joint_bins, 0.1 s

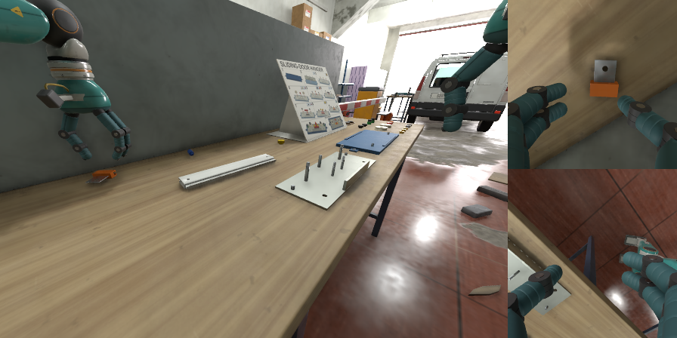R joints 73 77 -44 114 -84 101 46, 417 -285 1014, 0 0 -100, -99 -14 0, 63, tips 0 -41 146, 12 40 146, -12 39 147. L joints 78 56 -54 62 -99 93 115, 590 341 924, 0 -1 -100, -7 100 -1, 54, tips 0 36 146, 12 -35 146, -12 -35 146. Torso joints 470. Base. Head 0 24. Camera 200 0 1056, 91 0 -41, 0 -100 0

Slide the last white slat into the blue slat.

128 128 128 128 128 128 128 129 128 128 128 128 128 128 128 128 128 126 127 127 123 127 124 124 109 128 128 128 128 128 128 128 128 128 128 128 128 128 128 128
